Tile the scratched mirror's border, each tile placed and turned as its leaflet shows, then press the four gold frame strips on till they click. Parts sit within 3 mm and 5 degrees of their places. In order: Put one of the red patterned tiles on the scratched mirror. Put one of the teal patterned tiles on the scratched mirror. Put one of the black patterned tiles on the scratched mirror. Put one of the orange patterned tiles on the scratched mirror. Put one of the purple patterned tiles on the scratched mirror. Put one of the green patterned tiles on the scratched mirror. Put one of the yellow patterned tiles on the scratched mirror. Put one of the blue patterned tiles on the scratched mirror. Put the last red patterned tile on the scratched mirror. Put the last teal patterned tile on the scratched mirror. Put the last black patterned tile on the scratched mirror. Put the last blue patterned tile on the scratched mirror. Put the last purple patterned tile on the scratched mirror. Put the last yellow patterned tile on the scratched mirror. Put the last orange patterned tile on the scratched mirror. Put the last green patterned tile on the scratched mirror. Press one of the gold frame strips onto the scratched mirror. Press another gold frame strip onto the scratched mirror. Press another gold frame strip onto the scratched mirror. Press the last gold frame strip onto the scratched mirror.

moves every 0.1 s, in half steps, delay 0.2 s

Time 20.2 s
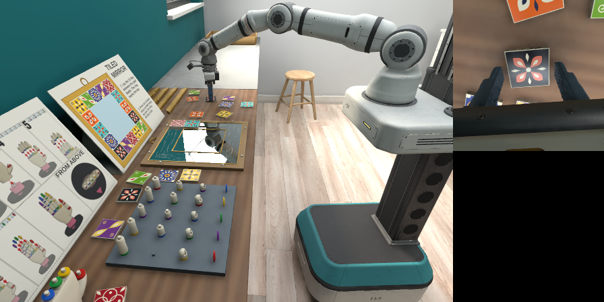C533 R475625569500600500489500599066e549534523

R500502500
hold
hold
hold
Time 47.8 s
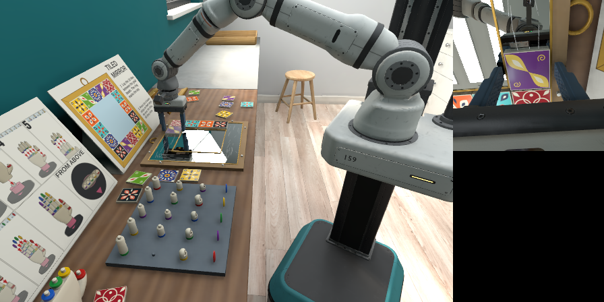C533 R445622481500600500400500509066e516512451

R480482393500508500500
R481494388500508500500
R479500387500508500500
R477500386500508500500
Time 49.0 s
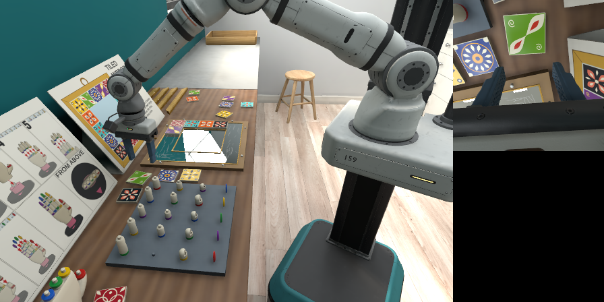C533 R433617418500600500403500525061e511506417

R499514492
R500506497
hold
hold
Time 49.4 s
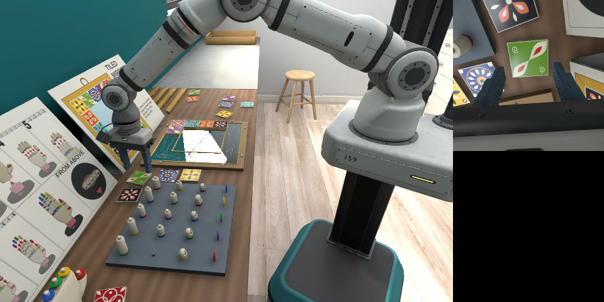C533 R432620412500600500403500526061e509509413

R500514500500502500500
R497528500
R497532500
R500526500
R500516500
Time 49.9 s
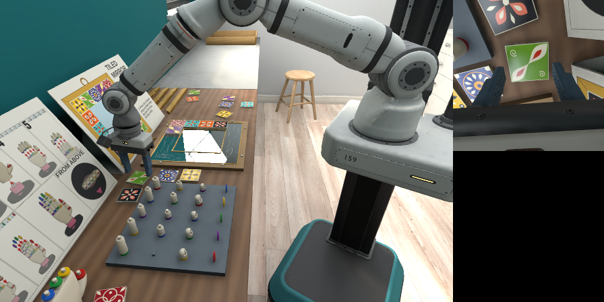C533 R432624412500600500404500527061e508511413

R500510500499500502487
hold
R500502500
hold
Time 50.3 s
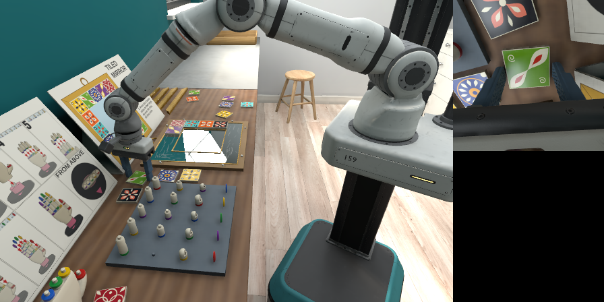C533 R432627412500600500404500527056e507514413

hold
R500500500500500500492
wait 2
R502482501500502500500
R506460505500508500500
R523446526500520500500
R544448547500530500500
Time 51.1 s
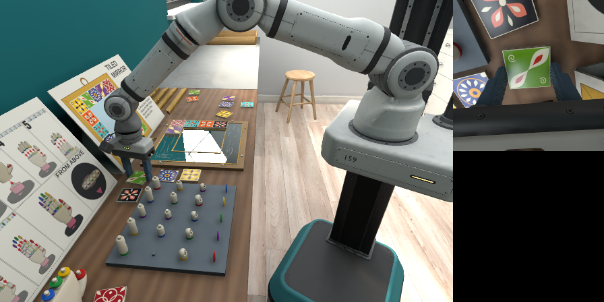C533 R432626412500600500404500527055e508513413

R562464566500536500500
R571484575501538498500
R574496578500538497500
R572500579498538499500
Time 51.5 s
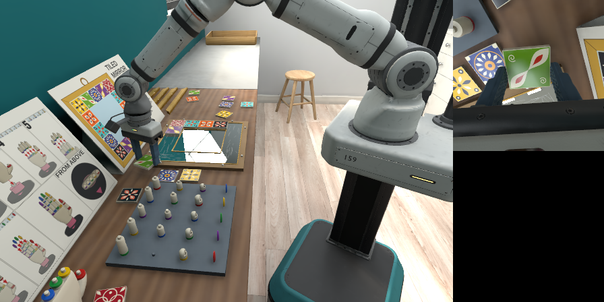C533 R438617419499600500409499542055e514501418

R575498579500536500500
R575498579501536498500
R574500578501538498500
R572500579501538498500
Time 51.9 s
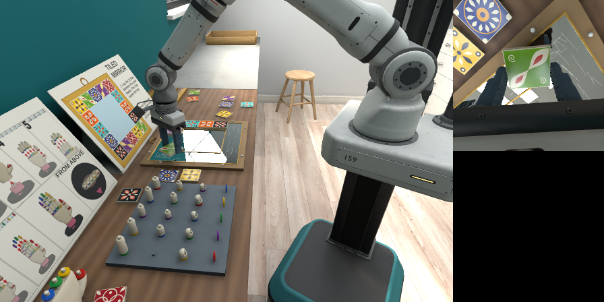C533 R455616437499600499426500568055e520492427

R574500578500538500500
R572498577500538500500
R574500578501538498500
R572500579501536498500
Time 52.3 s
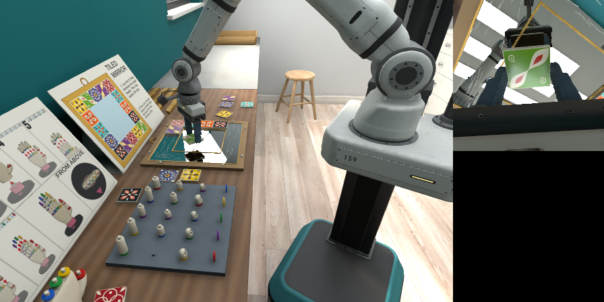C533 R469616452500600500445500583055e527486437

R574500578501536498500
R574498578500538500500
R574498578500538500500
R569502577500536500500
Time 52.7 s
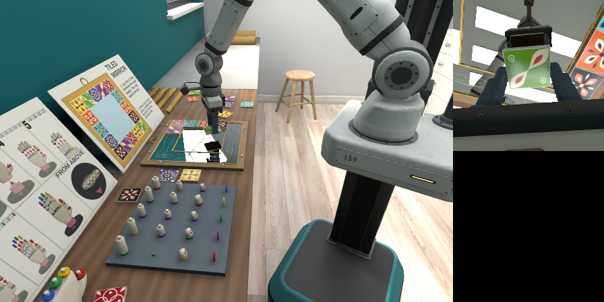C533 R486616470500600500472500596055e535482446

R562510566501532498500
R549520554501528498500
R530524533501520498500
R513522515500512500500
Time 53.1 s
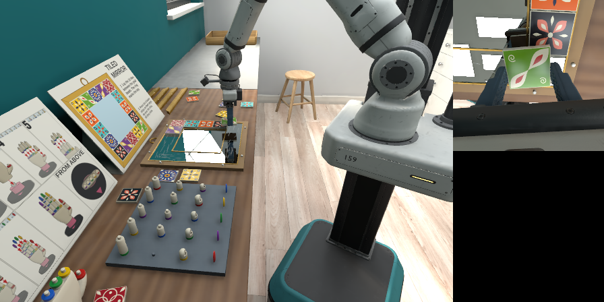C533 R500617486500600499498501600055e542481456

R503512502
hold
hold
hold
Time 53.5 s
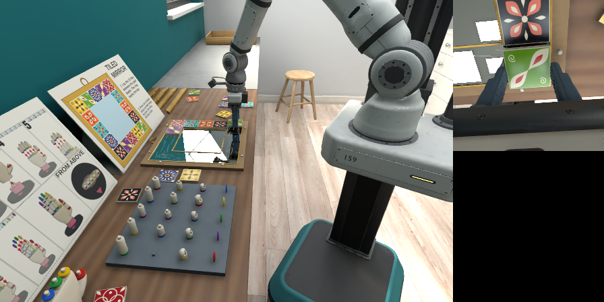C533 R505621490500600499509501600055e543483461

hold
R500502500
R499504502
R499510502
R500514500500502500500
R500512500
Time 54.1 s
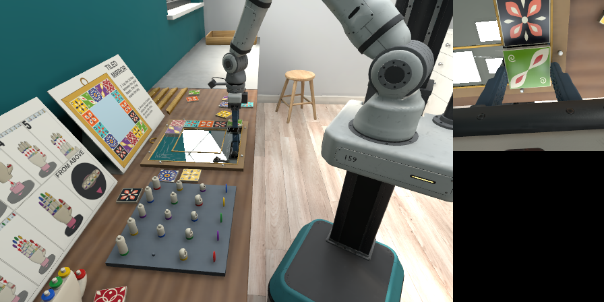C533 R504622491500600500508500600055e542484461

R500508500
hold
hold
R500500500500500500511
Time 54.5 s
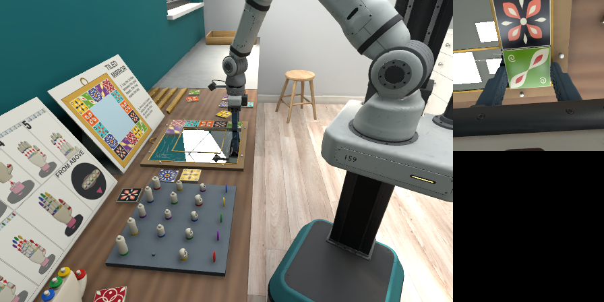C533 R504624491500600500509500600055e541485462

hold
hold
hold
hold
hold
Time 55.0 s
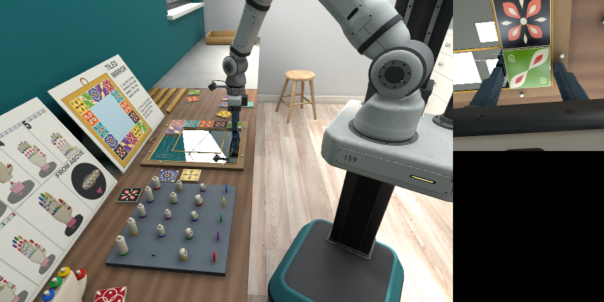C533 R504624491500600500509500600066e541485462

R500486500500496500500
R499470502500492500500
R497464510500482500500
R493468522500472500500
R487478533500466500500
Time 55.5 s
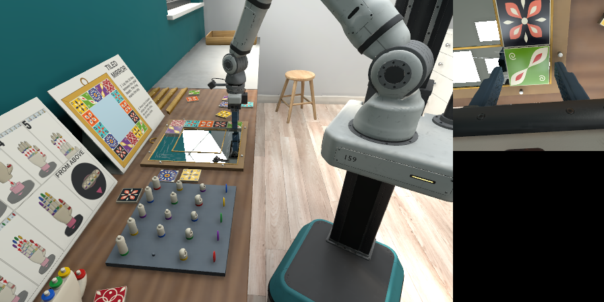C533 R504621491500600500506500600066e543483461

R485488539500464500500
R484494540500464500500
R482498542500464500500
R484498543500464500500
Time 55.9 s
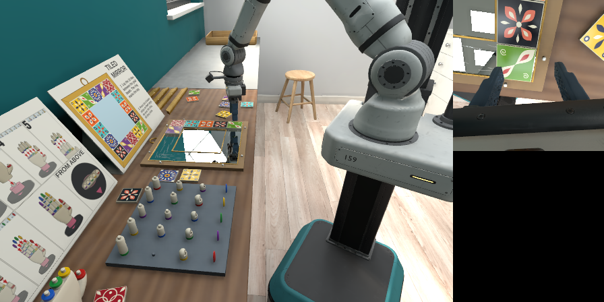C533 R502616496500600500487500599066e544483462

R485500542500464500500
R484500543500464500500
R482500542500464500500
R482500542500466500500
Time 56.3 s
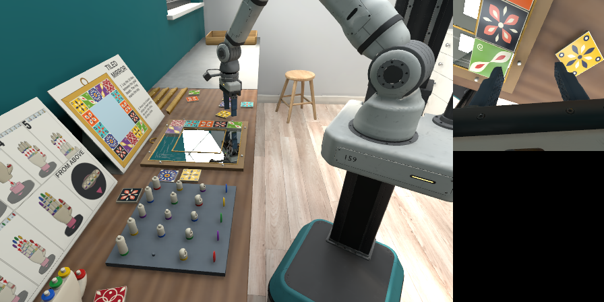C533 R499616505500600499462501592066e544486466

R482500542502466501500
R484504543502464501500
R485506542500464500500
R487512536500468500500
